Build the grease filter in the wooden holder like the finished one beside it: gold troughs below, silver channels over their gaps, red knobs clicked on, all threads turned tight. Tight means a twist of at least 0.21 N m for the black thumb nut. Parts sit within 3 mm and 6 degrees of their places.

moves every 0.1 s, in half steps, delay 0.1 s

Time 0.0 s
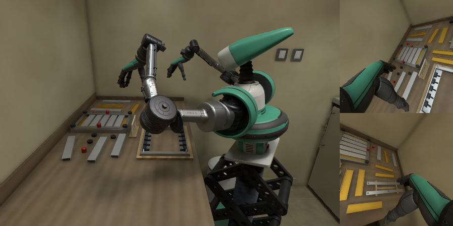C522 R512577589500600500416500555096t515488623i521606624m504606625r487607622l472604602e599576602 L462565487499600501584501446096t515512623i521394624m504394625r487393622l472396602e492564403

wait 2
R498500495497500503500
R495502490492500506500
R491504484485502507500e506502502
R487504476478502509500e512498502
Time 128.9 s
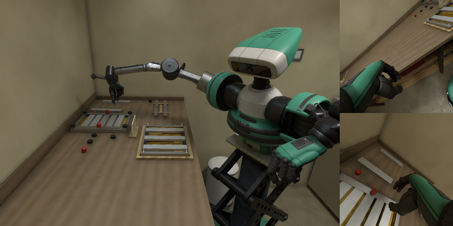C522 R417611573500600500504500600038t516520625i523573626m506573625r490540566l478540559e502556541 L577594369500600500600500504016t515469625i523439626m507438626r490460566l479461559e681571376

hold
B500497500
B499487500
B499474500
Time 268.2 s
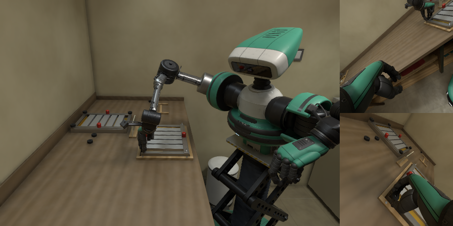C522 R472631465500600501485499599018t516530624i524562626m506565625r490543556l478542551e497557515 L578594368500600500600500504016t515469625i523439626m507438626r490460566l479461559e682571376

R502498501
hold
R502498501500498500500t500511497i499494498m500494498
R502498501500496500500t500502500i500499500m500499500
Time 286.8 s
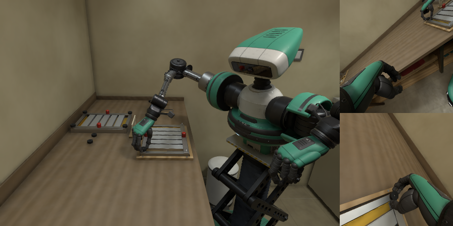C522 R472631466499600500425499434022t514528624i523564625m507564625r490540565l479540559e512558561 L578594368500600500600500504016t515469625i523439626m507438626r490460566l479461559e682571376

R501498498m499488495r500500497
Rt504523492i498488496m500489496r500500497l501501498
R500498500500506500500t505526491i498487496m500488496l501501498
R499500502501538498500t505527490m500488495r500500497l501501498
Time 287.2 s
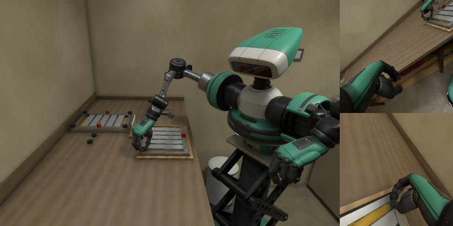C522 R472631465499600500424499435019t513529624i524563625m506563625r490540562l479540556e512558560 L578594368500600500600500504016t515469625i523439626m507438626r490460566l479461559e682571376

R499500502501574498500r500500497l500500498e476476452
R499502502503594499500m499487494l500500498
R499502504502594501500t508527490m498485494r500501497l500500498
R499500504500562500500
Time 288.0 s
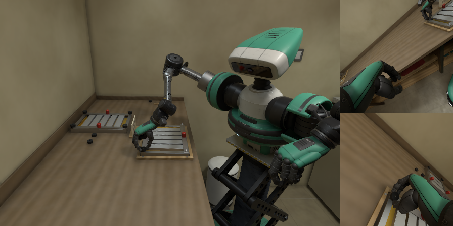C522 R472631465499600500400499498017t508530623i525561625m506562625r491541557l479541551e505550545 L578594368500600500600500504016t515469625i523439626m507438626r490460566l479461559e682571376

R499500504501520498500t515527490r499502499
R497500501501534498500
R497500501500528500500t516527490i496488495
R499500502500514500500
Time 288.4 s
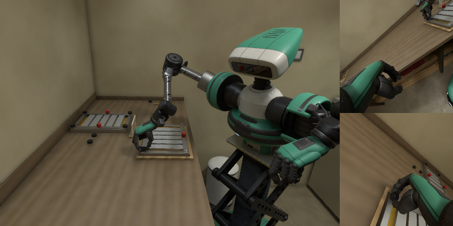C522 R472631465499600500401499512017t509530623i525560625m507563625r490543556l478542551e504549540 L578594368500600500600500504016t515469625i523439626m507438626r490460566l479461559e682571376

Rt517527489
hold
Rt514521493i497491497m499489495
Rt504507499i499497499m500496499
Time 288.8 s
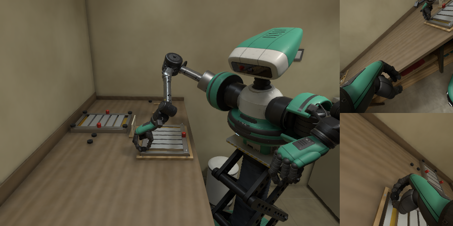C522 R472631465499600500401499515017t510530623i525560625m506563625r490543556l478542551e504549539 L578594368500600500600500504016t515469625i523439626m507438626r490460566l479461559e682571376

Rt499500500i500501500m500501500
Rt499499500
Rt500499500i500502500m500502500
Rt501498500i500502500m500502500
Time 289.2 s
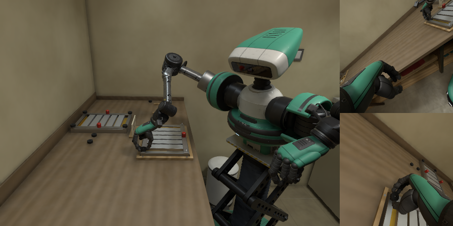C522 R471631465499600500401499516021t508527624i525563625m506565625r490543556l478542551e504549539 L578594368500600500600500504016t515469625i523439626m507438626r490460566l479461559e682571376

Rt502495500i500506500m500506500r500499501l500499501
Rt504491500i500511500m500508500r500499502
R500500500t505494500i499509500r500498506l500499504
Rr500499504l500499504
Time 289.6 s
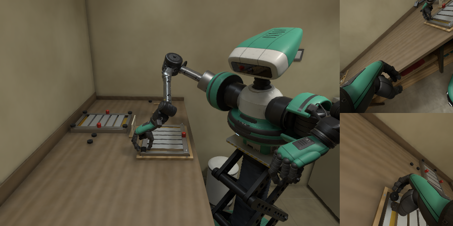C522 R471631465499600500401499516037t512520624i525572625m506572625r490542558l478541552e504549539 L578594368500600500600500504016t515469625i523439626m507438626r490460566l479461559e682571376

Ri499501500m500501500l501499506
Rt501500500r500498503
R500498500r500498504l500500503
R500494500t501501501l500500502
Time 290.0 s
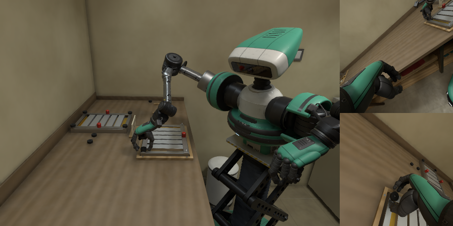C522 R471631465499600500401499516039t514520624i524573625m506573625r490539563l478540558e504549539 L578594368500600500600500504016t515469625i523439626m507438626r490460566l479461559e682571376

R497486501r500500502
R488476504r500501501
R473464510500498500500r500501501
R449458520500496500500r500501501e510508533
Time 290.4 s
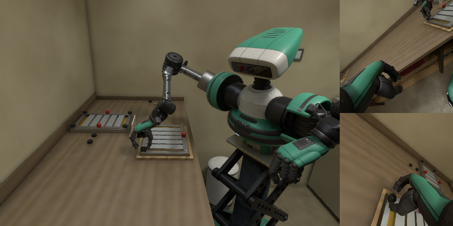C522 R469627466499600500401499515038t515521625i524573625m506573625r490540565l478539559e505548542 L578594368500600500600500504016t515469625i523439626m507438626r490460566l479461559e682571376

R424458531500494500500
R401466542500494500500
R387474546500492500500
R382484548500492500500
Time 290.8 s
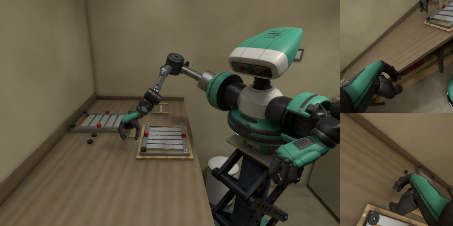C522 R450620474500600500401500511038t515521625i524573625m506573625r490540566l478539559e507551548 L578594368500600500600500504016t515469625i523439626m507438626r490460566l479461559e682571376

R380490547499492502500
R379498549499492502500
R379504549499490502500
R380514547499490502500
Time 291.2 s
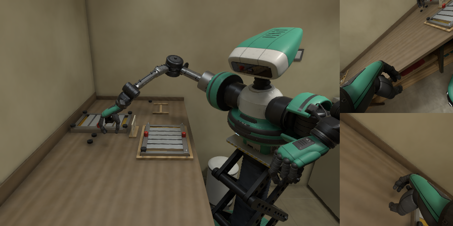C522 R426619484501600500400501504038t515521625i524573625m506573625r490540566l478539559e505553547 L578594368500600500600500504016t515469625i523439626m507438626r490460566l479461559e682571376

R385520545501492503500
R400524539501494503500
R422526530499494502500
R451524519
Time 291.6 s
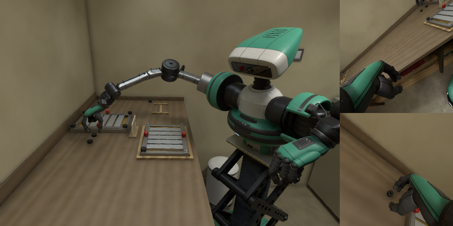C522 R405623493501600501400501499038t515521625i524573625m506573625r490540566l478539559e500559538 L578594368500600500600500504016t515469625i523439626m507438626r490460566l479461559e682571376

R476516509
R491508501
R496504499
hold
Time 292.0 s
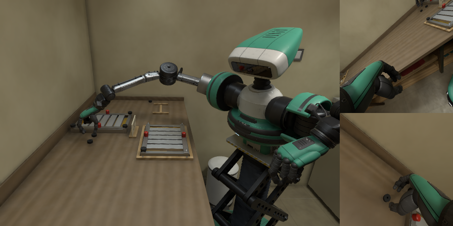C522 R402626494500600500400500498038t515521625i524573625m506573625r490540566l478539559e499561536 L578594368500600500600500504016t515469625i523439626m507438626r490460566l479461559e682571376

hold
hold
R501508498t500499500i499501500m500501500
R501520498
R501538496i500501500
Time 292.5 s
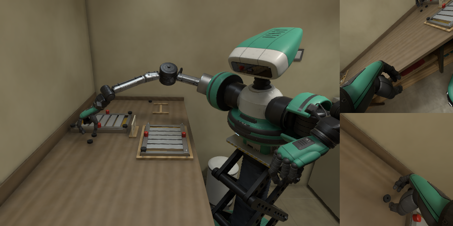C522 R401627494500600500400500498038t515520625i524573625m506574625r490540566l478539559e499562536 L578594368500600500600500504016t515469625i523438626m507438626r490460566l479461559e682571376

R499548496
R499550497e494512485
R498542499
R501526498
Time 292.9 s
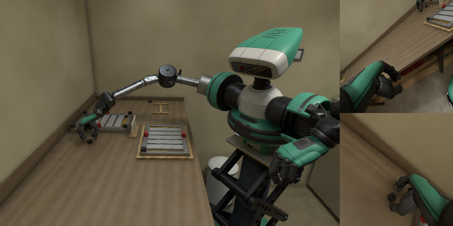C522 R401636493500600501400500498039t515520625i524574625m506574625r490540566l478539559e497564533 L578594368500600500600500504016t515469625i523439626m507438626r490460566l479461559e682571376

R500514500
R502506501
R500504500
R500504500
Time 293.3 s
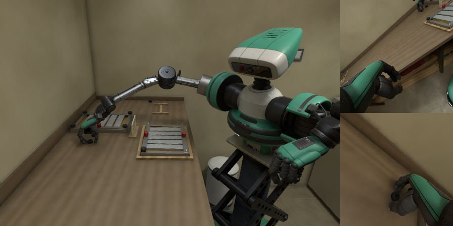C522 R401639493500600500400500498039t515520625i524574625m506574625r490540566l478539559e497565533 L578594368500600500600500504016t515469625i523438626m507438626r490460566l479461559e682571376

Rt501499500
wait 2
R502498501t500505500i500496500m500495500
R504494501
R502492501t500505500i500496500m500495500
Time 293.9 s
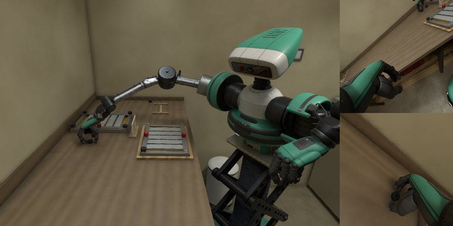C522 R402639493500600500400500498036t515521625i524572625m506572625r490540566l478539559e497565533 L578594368500600500600500504016t515469625i523439626m507438626r490460566l479461559e682571376

Rt500505500i500496500m500495500
Rt500505500i500496500m500495500
Rt500505500i500496500m500495500
Rt500505500i500496500m500495500
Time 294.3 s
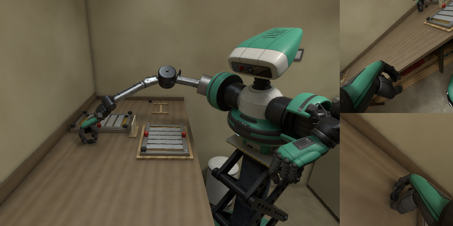C522 R402638493500600500400500498025t515527625i524567625m506566626r490540566l478539559e497565533 L578594368500600500600500504016t515469625i523439626m507438626r490460566l479461559e682571376

Rt500500499i500496501m500500499
Ri500496500m500500499
Ri500495500
R500494500i500494500
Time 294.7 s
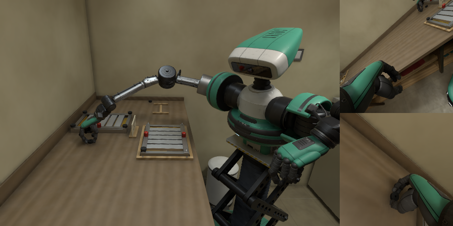C522 R402638493500600500400500498022t515527624i524563626m506566625r490540566l478539559e497565533 L578594368500600500600500504016t515469625i523439626m507438626r490460566l479461559e682571376

R500486500t500499500
R502470501t500504500i499499499m500499500
R504456499t501509498i499498498m500497499r500500498l501500498
R514440496500496500500r500500497
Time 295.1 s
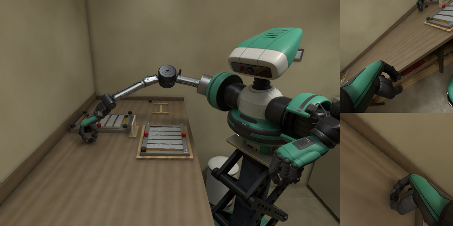C522 R402634493500600500400500498022t515526624i524560626m506565625r490540566l478539559e498562534 L578594368500600500600500504016t515469625i523438626m507438626r490460566l479461559e682571376

R528428493500490500500l501500497
R549420487500482500500i499495499m500496499r500500497
R569420484500476500500t501509498r500500497l501500498
R585420481500472500500t501510498i499494498m499495498l501500498
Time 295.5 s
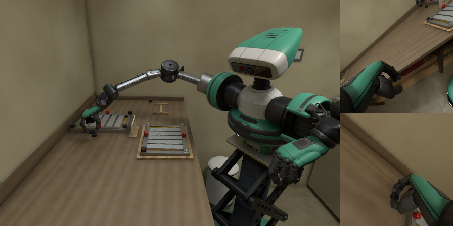C522 R409620491499600500401499490020t515529624i524561625m507565625r490540562l479540556e503555544 L578594368500600500600500504016t515469625i523439626m507438626r490460566l479461559e682571376

R594424478501468498500t501512497i499493498m499494498r500500497l500500498
R601432476501466498500t501513496i499493497m499493497l500500498
R606446475501464498500m500494498r500501497l500500498
R610464475501462498500t501515496i498492498m500493498l500501498
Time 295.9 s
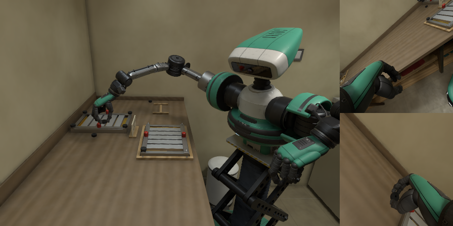C522 R428605486499600500405499468018t515529624i524560625m506564625r490540559l479540554e512553558 L578594368500600500600500504016t515469625i523439626m507438626r490460566l479461559e682571376

R615482474501460498500r500501498
R620494471501460498500
R622500470501458498500
R624504471501458498500t501514496i499492497r500501499l500501499
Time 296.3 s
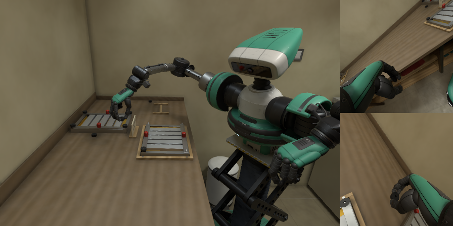C522 R452601480498600501418499443018t515529624i523560626m506564625r490541557l478541552e518560568 L578594368500600500600500504016t515469625i523439626m507438626r490460566l479461559e682571376

R624508471501458498500
R622512472501458498500
R620518471501458496500r499501499
R613520473499462496500
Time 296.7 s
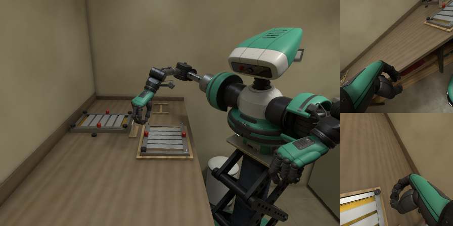C522 R477603474498600501438499421018t515529624i524560625m506564625r490542556l478542551e521567573 L578594368500600500600500504016t515469625i523439626m507438626r490460566l479461559e682571376

R601518478499466497500
R575514484501474498500
R551510488501482498500
R523506493
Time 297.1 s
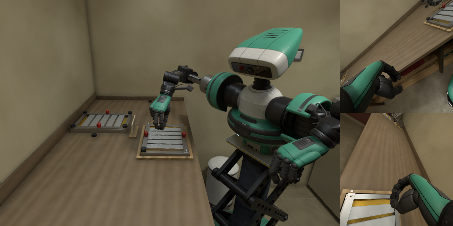C522 R495606470499600501456500410018t515529624i524560625m506564625r490542556l478542551e522569574 L578594368500600500600500504016t515469625i523439626m507438626r490460566l479461559e682571376

Rt500509498i499495498m500495498r500501500
R500500500
hold
Rt500510498i499495499 L500498500
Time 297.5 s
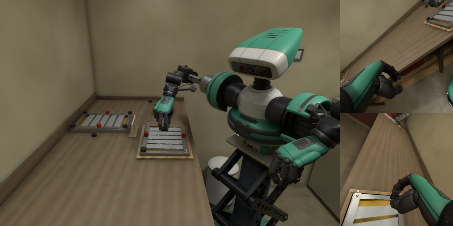C522 R497607469499600500458500409019t515528624i524560625m506564625r490543556l478542551e522569574 L578594368500600500600500504016t515469625i523439626m507438626r490460566l479461559e682571376

R502488501e502486501 L502488501e506476506
R502472501e506460502 L502472501e511448512
R502454501e510438501 L504456501499500502500e511434512
R502448501499500502500e512428502 L503450503e507436504
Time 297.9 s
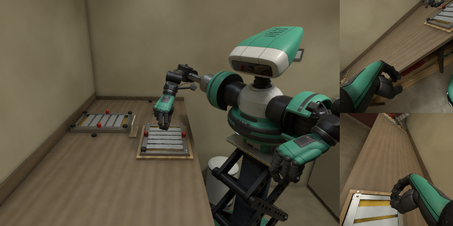C522 R497603469499600500458500409019t515528624i524560625m506564625r490543556l478542551e523562574 L578590368500600500600500504016t515469625i523438626m507438626r490460566l479461559e683563377

R502450501e512422502 L502450501e506436502
R500452500e515416501 L500452500e504434499
R500454500e513414498 L498454499e502436501
R498458499e511420498 L498458499e503440499
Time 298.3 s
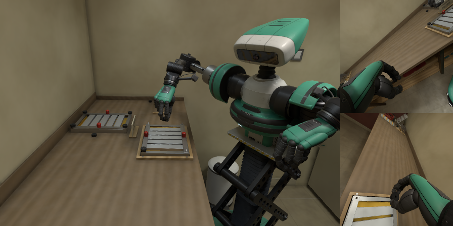C522 R498592469499600500458500409019t515528624i524560625m506564625r490543556l478542551e526545574 L579579369499600500600501504016t515469625i523439626m507438626r490460566l479461559e684550378

R498460499e510422495 L498460499e503442499
R498466499501500498500e510424495 L498464499e504440501
R500480500e506438494 L499480497501500498500e503448503
R500496500e503470497 Le501472503
